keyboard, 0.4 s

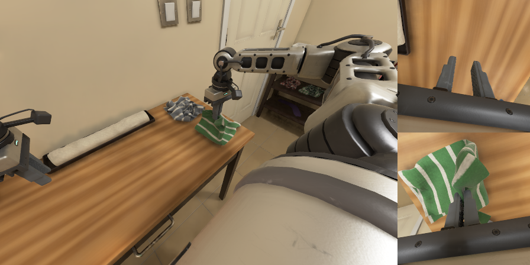R 71 359 444, -5 100 -6, -76 -8 -64, 4. L -393 327 170, 1 100 0, 63 -1 -78, 26. Base. Head -43 46. Camera 1259, 0 72 70, 100 0 0

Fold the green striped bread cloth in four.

R> d20 f20 w19 k2 e1 j2 z2
